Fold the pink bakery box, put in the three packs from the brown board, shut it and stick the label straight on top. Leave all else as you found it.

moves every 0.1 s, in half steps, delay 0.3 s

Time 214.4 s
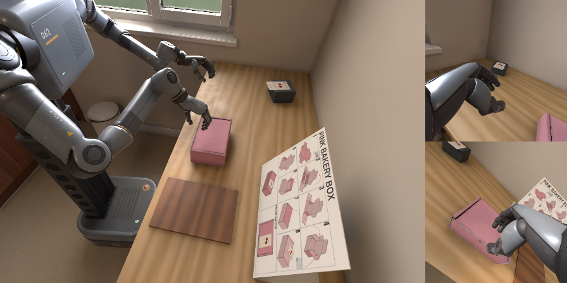C547 R491652416500600500600500498035t517521624i526573625m506573625r485573621e424616336 L504643490557568453425519437036t517479623i526427624m506427624r485427621e378607535

R501458467500462502500t500502500i500499500m500499500 L552468584536498493500e533468517
R501458467500464502500t500503500i500498500 L552468584537498491500e532474511
R503458468502464500500t500506499i500496500m500498500 L551468580537498491500
R501458467502464500500t500499500i500501500m500500501 L551468580536498493500
R501460467500464500500t500498500i500502500m500501500 L551468580536500493500
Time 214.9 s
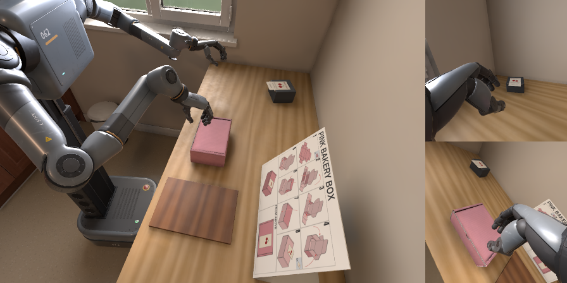C547 R491640407500600499594500533029t517524624i526570625m506570624r485570621e422606321 L518634514562575478427544447036t517479623i526427624m506427624r485427621e387598540

R501458467500462500500m500501500 L552468584537500491500
R501458467500462502500 L550470582537498491500e536502493
R501458467500464502500 L550468582536498493500e541504490
R502462470500468500500 L546470575532498494500e538516483
R501468476500472500500 L538476561528500494500e533524478
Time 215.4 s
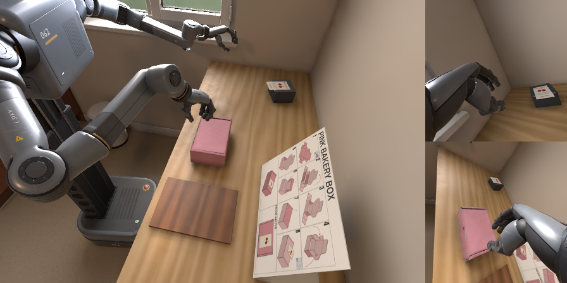C547 R491629398500600500577500564030t517524623i526570625m506570625r485570621e419594310 L533625537567574505432565466036t517479623i526427624m506427624r485427621e396596540

R501480484500482502500 L524486540519500496500
R502492492
L501498504
R498500500500500500500
hold
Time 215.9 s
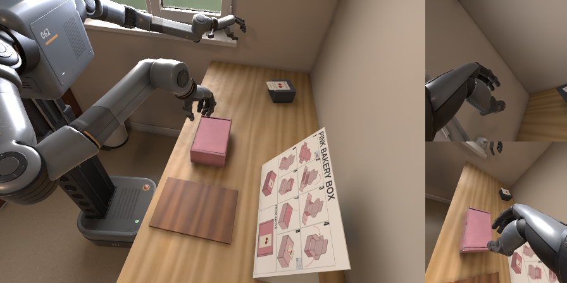C547 R491622393500600500562500578030t517524623i526570625m506570625r485570621e418587306 L542620552570569521434573481036t517479623i526427624m506427624r485427621e404600536

hold
hold
R496498501 L498500498
hold
L500498500
L500498500
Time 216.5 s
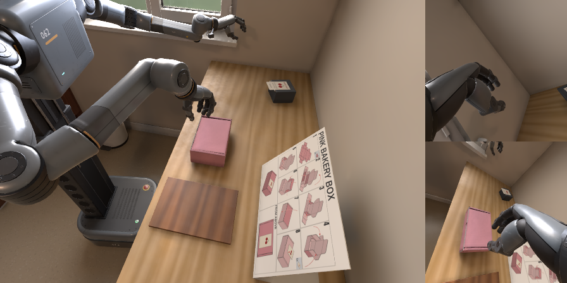C547 R491622393500600500562500578030t517524623i526570625m506570625r485570621e418587306 L542620552570568521434573480036t517479623i526427624m506427624r485427621e404600536

hold
hold
B502500492
B506500475
R501500496 L503500496 B510500457
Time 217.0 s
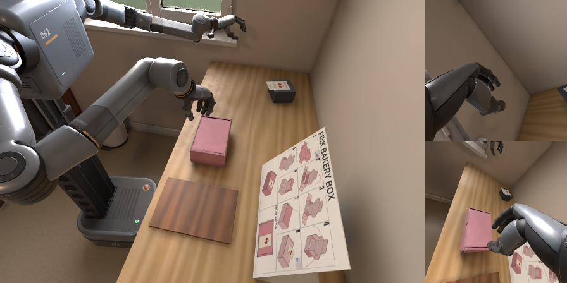C547 R491622393500600500562500578030t517524623i526570625m506570625r485570621e418587306 L541620552570568521434573480036t517479623i526427624m506427624r485427621e404599536

L508502491 B512499446
L506500491 B513499446
B512499453
B508500469
B503500487
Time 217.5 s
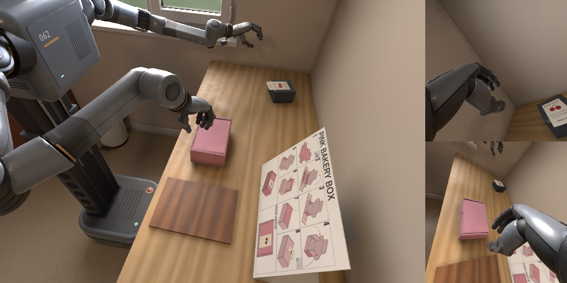C547 R490622371500600500574500567030t517524623i526570625m506570625r485570621e404587298 L566620519572568509432573491036t517479623i526427624m506427624r485427621e427600527

R496496509 L494498511
hold
hold
hold
hold
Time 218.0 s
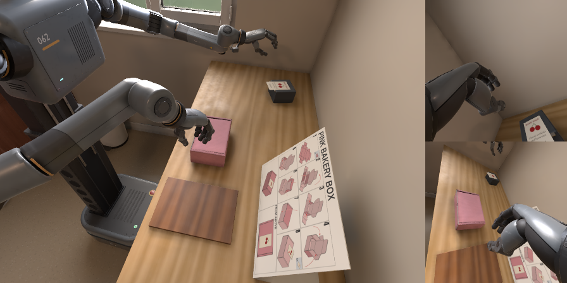C547 R489622365500600500578500563030t517524623i526570625m506570625r485570621e399587295 L573619509573568505432573495036t517479623i526427624m506427624r485427621e435599523

hold
hold
hold
hold
hold
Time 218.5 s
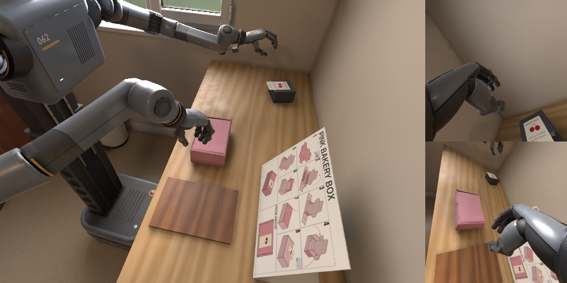C547 R489622364500600500578500563030t517524623i526570625m506570625r485570621e399587295 L573620508573568505432573495036t517479623i526427624m506427624r485427621e435599523

R500508498e500506500 L500506498e500506500
R500520500e500520500 L500520500e500520500
R500534500e500534500 L500534500e500534500
R500544500e500544500 L500546500e498546498
R500554500e498548502 L500556500e499556494
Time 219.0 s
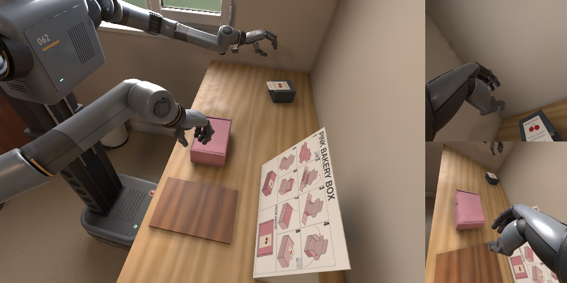C547 R489624364500600500578500563030t517524623i526570625m506570625r485570621e399589295 L573622507573568505432573495036t517479623i526427624m506427624r485427621e435602523

R500548500e500546500 L500550500e499550496
R500544500e500544500 L500544500e500546498
R500542500e500542500 L500540500e500544500
R498542500e500544500 L498542500e500544500
R500540500e500542500 L500540500e500540502
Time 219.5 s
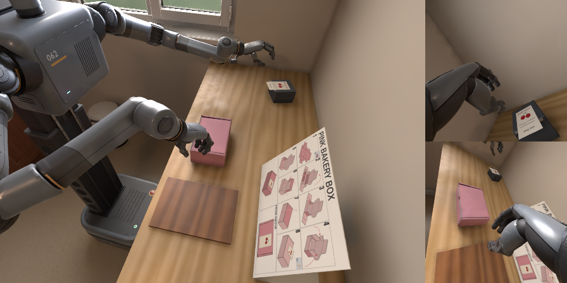C547 R489637364500600500578500563030t517524623i526570625m506570625r485570621e399601296 L573635507573568505432573495036t517479623i526427624m506427624r485427621e435615522

R500540500e500542500 L500540502e500540502
R500538500e500540500 L500538500e500538502
R500530500e502536498 L500530500e501530506
R500516500e502522498 L500516500e501516506
hold
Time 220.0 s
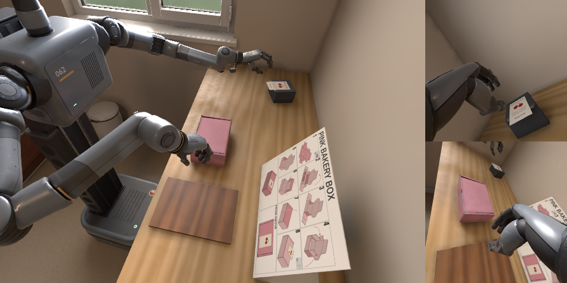C547 R489649364500600500578500563030t517524623i526570625m506570625r485570621e399613296 L573646508573568505432573495036t517479623i526427624m506427624r485427621e435626522

hold
hold
hold
L500502500t500499500i500499500
L500510500500500498500t500496500i500504500m500504500r500504500
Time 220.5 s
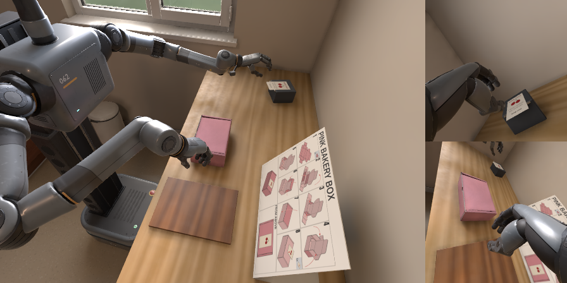C547 R489651364500600500578500563030t517524623i526570625m506570625r485570621e399615295 L573648508573568505432573495036t517479623i526427624m506427624r485427621e435628523

L502520500501500494500i500504500
L502524498499500494500
L505520497499500494500t500496500
L507508495502502490500t500499500e502586411
L503524505501500494500t500498500i500501500m500501500e506602362
L500550510500496498500t500501500m500499500e521584333
